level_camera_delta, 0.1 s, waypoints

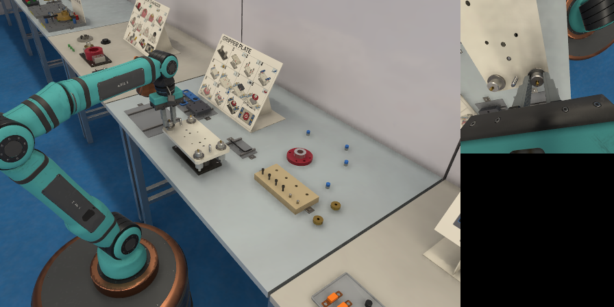R -230 731 1189, 0 100 0, -82 0 -57, 23. Base. Camera 1700, 0 59 80, 100 1 0

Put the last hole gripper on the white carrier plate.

R500509500499500499491 B500499500
